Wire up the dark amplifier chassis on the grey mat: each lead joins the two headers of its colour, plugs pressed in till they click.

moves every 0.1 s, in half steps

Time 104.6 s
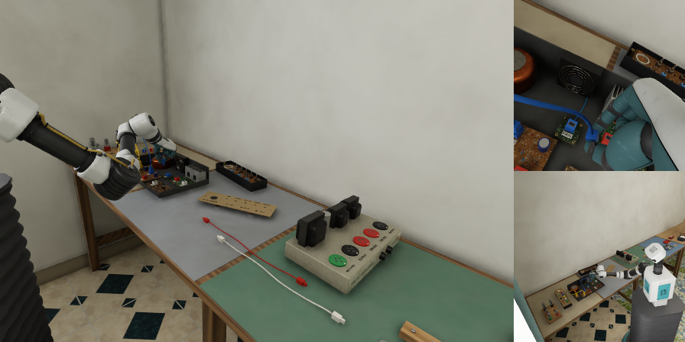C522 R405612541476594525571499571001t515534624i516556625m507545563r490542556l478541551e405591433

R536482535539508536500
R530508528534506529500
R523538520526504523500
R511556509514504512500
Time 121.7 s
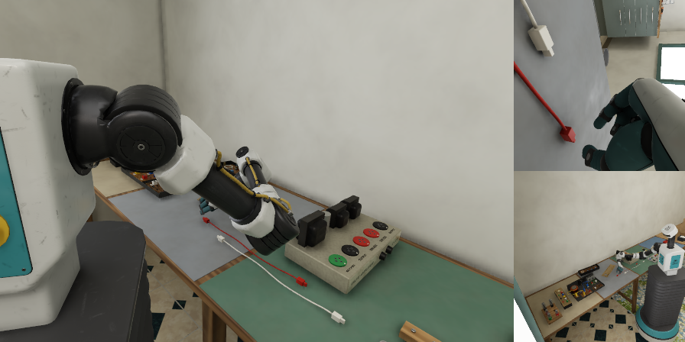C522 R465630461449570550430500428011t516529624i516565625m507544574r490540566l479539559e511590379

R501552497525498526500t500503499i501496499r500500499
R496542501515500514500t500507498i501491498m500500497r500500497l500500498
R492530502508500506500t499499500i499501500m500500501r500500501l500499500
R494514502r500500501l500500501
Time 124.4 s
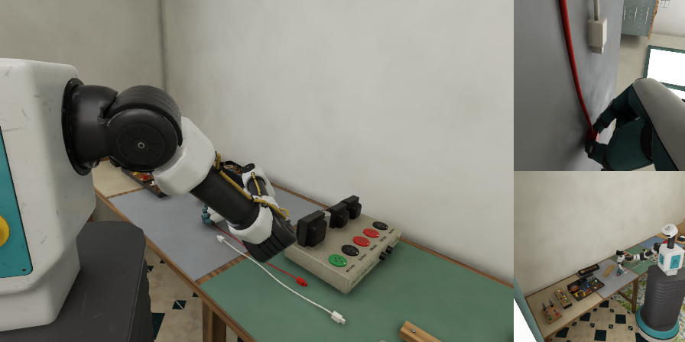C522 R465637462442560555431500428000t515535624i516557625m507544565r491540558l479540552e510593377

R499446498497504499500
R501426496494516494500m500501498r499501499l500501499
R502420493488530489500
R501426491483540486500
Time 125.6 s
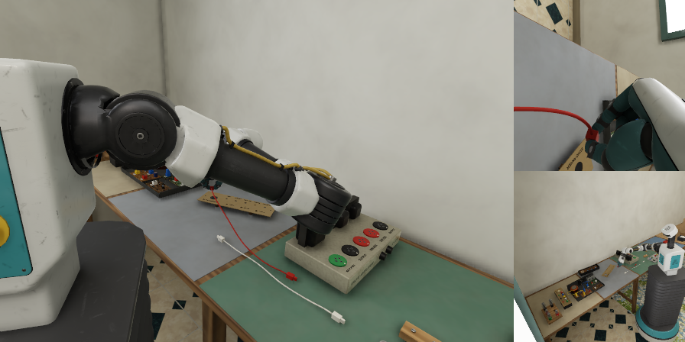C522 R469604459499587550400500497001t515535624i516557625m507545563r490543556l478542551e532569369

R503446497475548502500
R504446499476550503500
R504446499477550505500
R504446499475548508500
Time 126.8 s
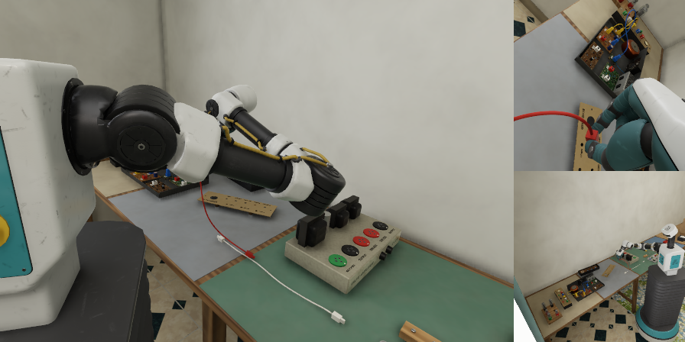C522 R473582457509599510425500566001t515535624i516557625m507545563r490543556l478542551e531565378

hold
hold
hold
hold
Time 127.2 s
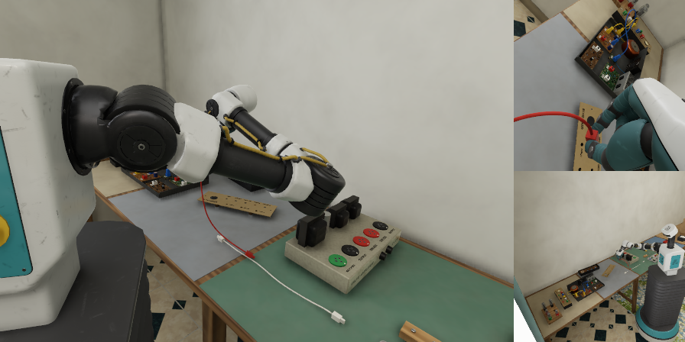C522 R473582457509599510425500566001t515535624i516557625m507545563r490543556l478542551e531565378

R494498502
hold
hold
hold
hold
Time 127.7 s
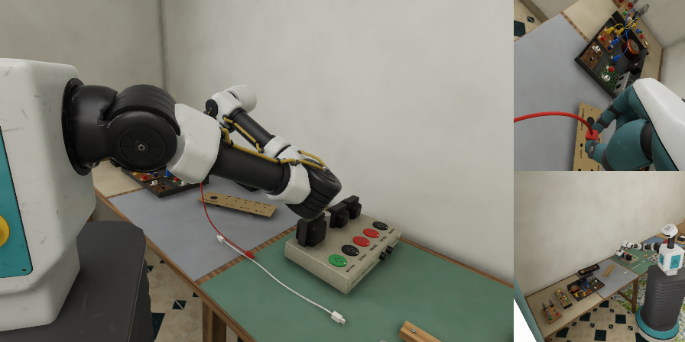C522 R472582457509599510425500566001t515535624i516557625m507545563r490543556l478542551e529567379

B501501500
B505505499
B511511497
B518517495
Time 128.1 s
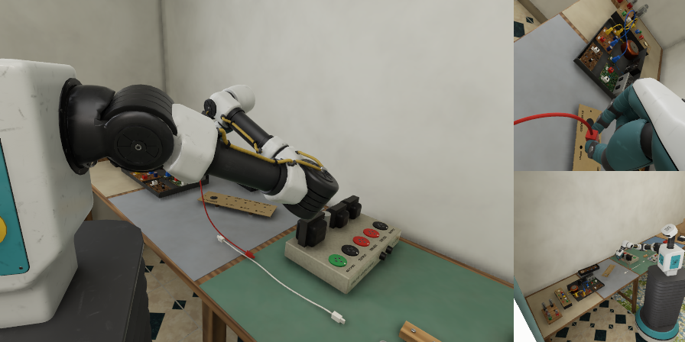C522 R470582458509599510425500566001t515535624i516557625m507545563r490543556l478542551e527567380

B525523494
B531529493
Rt502514495i502488496 B535533492
B539537490
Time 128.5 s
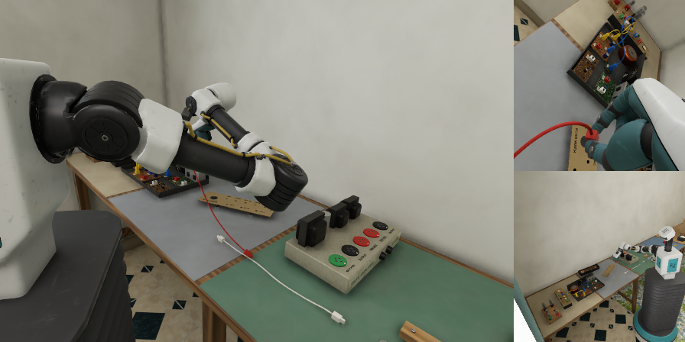C522 R457582467509599510427500568001t515535624i516557625m507545563r490543556l478542551e514568387

B544541489
R498498501 B548545488
B550546488
B552549488
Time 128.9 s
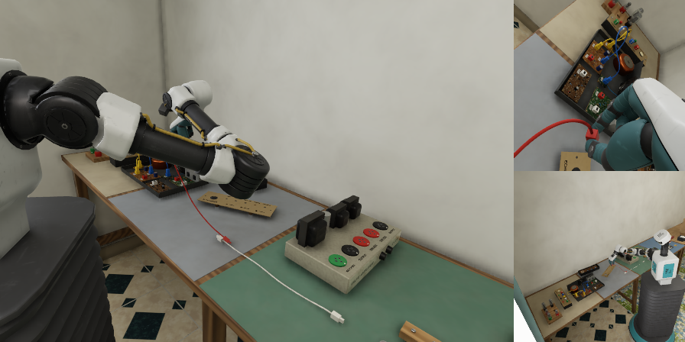C522 R442582479510599510429500570001t515536624i516558625m507545563r490543556l478542551e494567398

B554550487
B554550487
B553549487
B552549487
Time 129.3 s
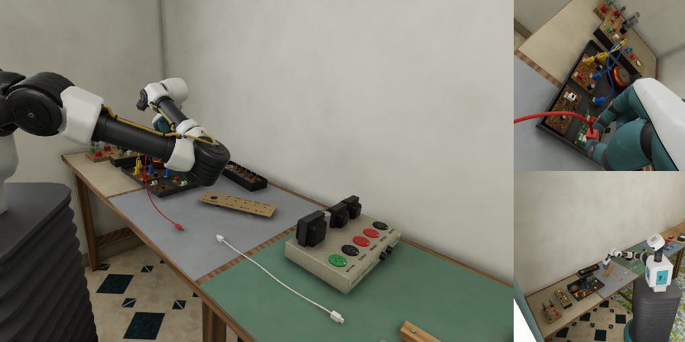C522 R419582497510599509432500573000t515536624i516558625m507545563r490543556l478542551e471566412

B551548488
B548545489
B544542489
B540537490
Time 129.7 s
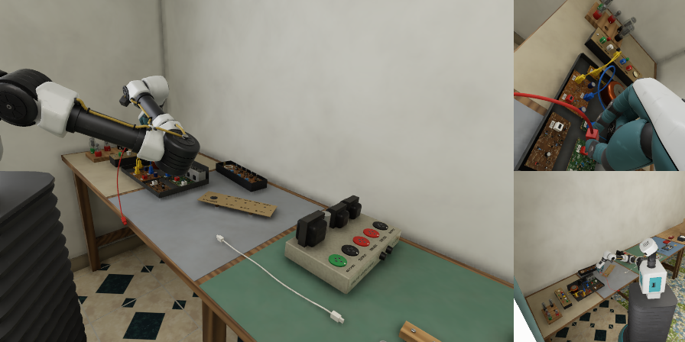C522 R402582512510599509434500575000t515536624i516558626m507545563r490543556l478542551e451566425

B536533491
B530528493
B525524494
B519519495
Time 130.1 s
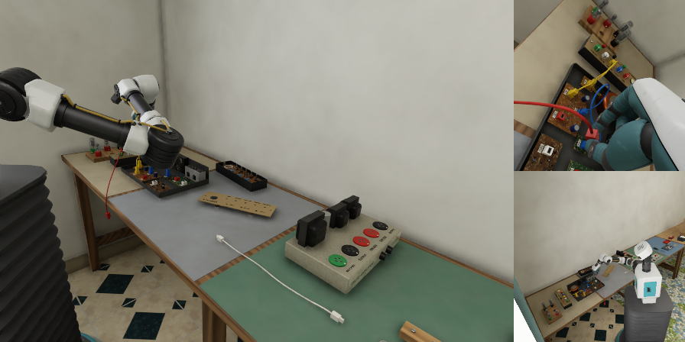C522 R392582521511599508436500577000t515536624i516558626m507545563r490543556l478542551e438566434

B513513496
B507506498
hold
hold
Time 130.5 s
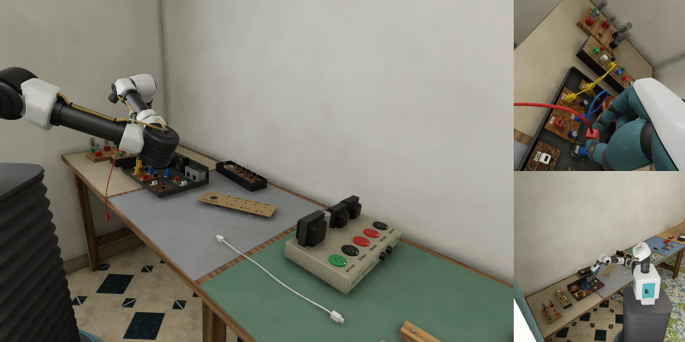C522 R390582523511599508436500577000t515536624i516558626m507545563r490543556l478542551e435565436

hold
hold
hold
hold
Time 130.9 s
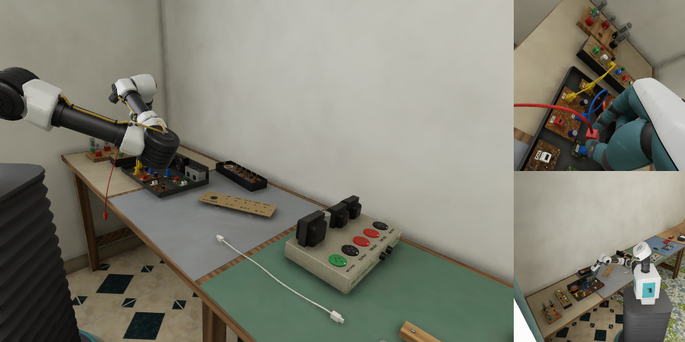C522 R390582523511599509436500577000t515536624i516558626m507545563r490543556l478542551e434567437

hold
hold
hold
hold
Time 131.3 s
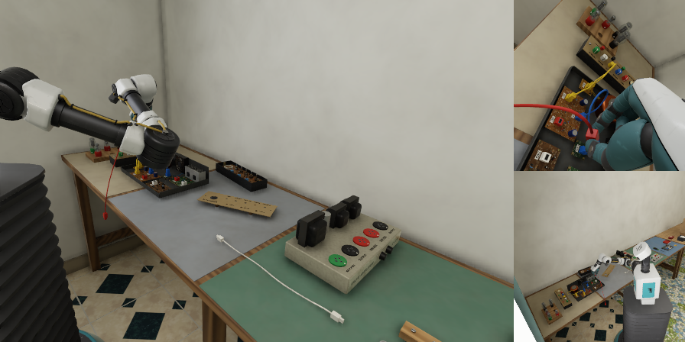C522 R390582523510599509436500577000t515536624i516558626m507545563r490543556l478542551e434567437

hold
hold
hold
hold
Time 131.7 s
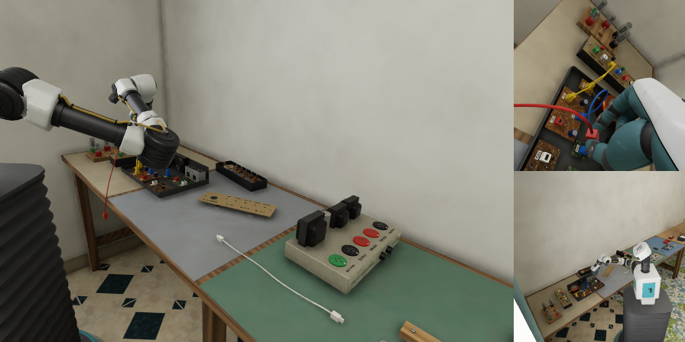C522 R390582523511599509436500577000t515536624i516558626m507545563r490543556l478542551e434567437

R497494499
R496482499
R495464497
R494444495
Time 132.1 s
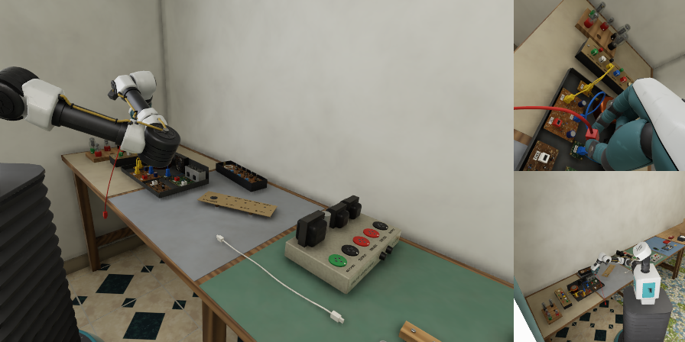C522 R390578523511599509436500577000t515536624i516558626m507545563r490543556l478542551e434565437

R496432493t502512496i503486495
R496424493
R496422495
R497420497
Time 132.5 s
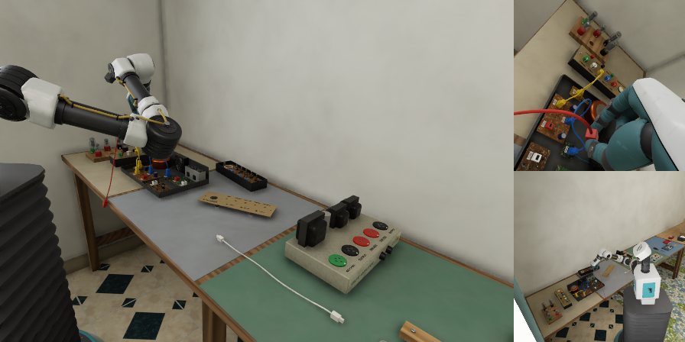C522 R390564521511599509436500577000t515536624i517557626m507545563r490543556l478542551e435561442

R501424496500498500500
R503434495
R503448495
R499468498
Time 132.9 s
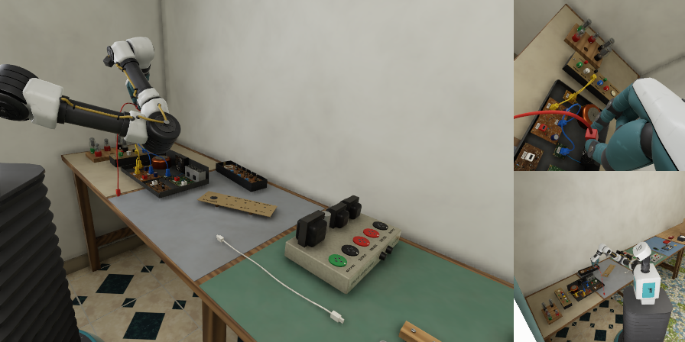C522 R391552521510599509435500576000t515536624i517557626m507545563r490543556l478542551e432560450

hold
hold
hold
hold
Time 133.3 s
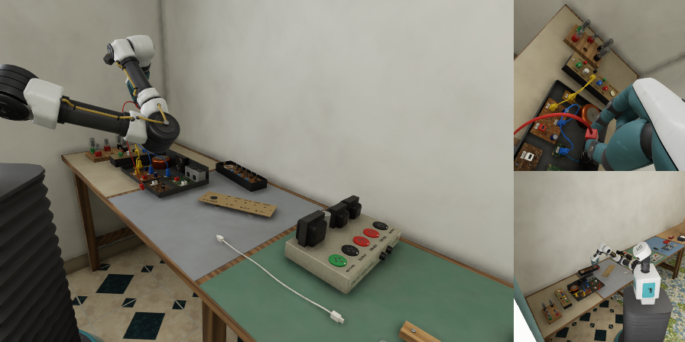C522 R391552521510599509435500576000t515536624i517557626m507545563r490543556l478542551e431560452

hold
hold
B500500499
B496502492
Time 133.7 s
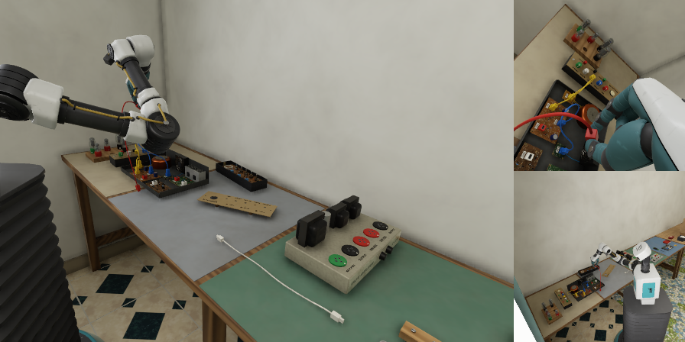C522 R391552521510599509436500577000t515536624i517557626m507545563r490543556l478542551e431560452

B489506477
Rt503512496i501486495 B480510461
B473513447
B468516436
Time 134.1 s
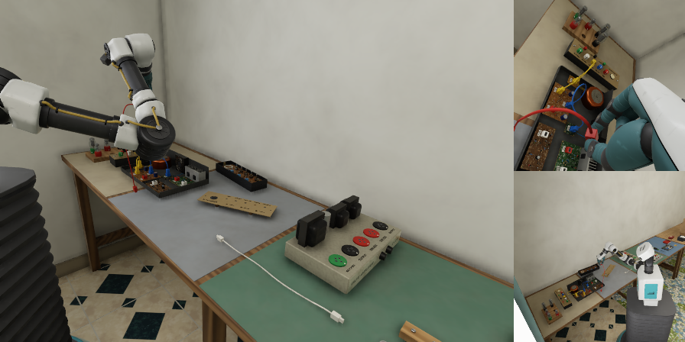C522 R399552506511599508443500582001t516536624i517557626m507545563r490543556l478542551e432559432

B465519429
B465519427
B466519429
B469517436
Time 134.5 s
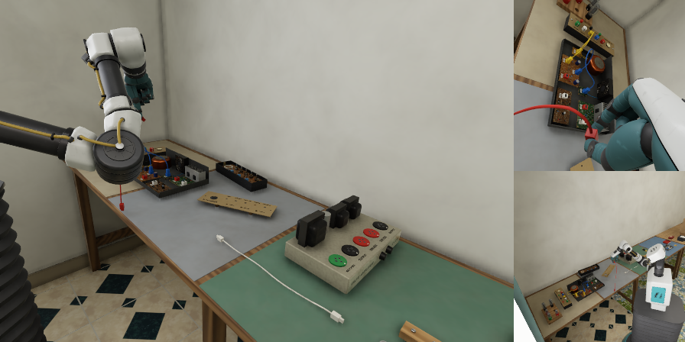C522 R412551467513599505464500593001t516536624i517557626m507545563r490543556l478542551e428560394

B473514445
B480510458
B488506474
hold
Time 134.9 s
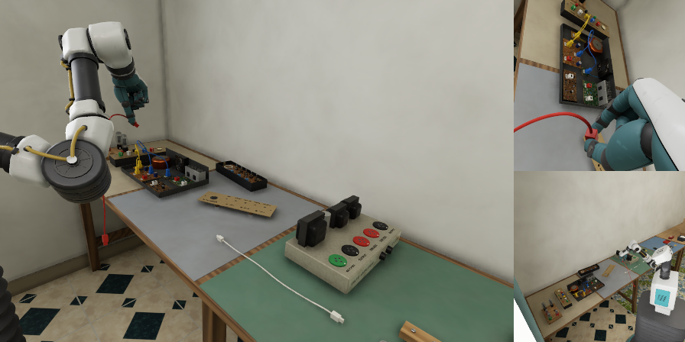C522 R415551448513599504474500597001t516536624i517557626m507545563r490543556l478542551e422560370

hold
hold
hold
hold
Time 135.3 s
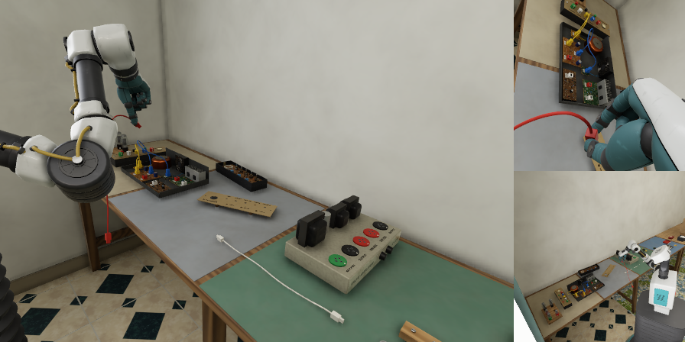C522 R415552450513599503474500597001t516536624i517557626m507545563r490543556l478542551e422560370

hold
hold
hold
hold
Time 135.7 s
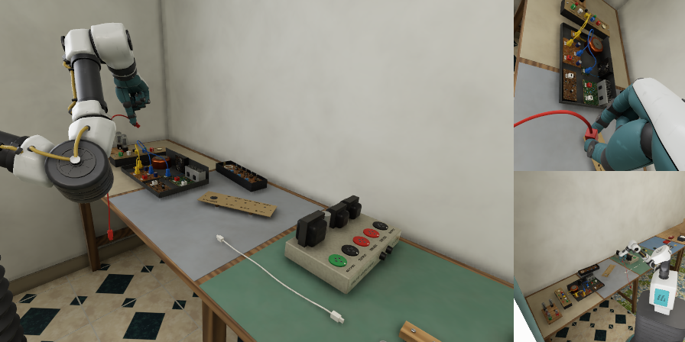C522 R415552449513599504474500597001t516536624i517557626m507545563r490543556l478542551e422560370

hold
hold
hold
R516496505498508507500
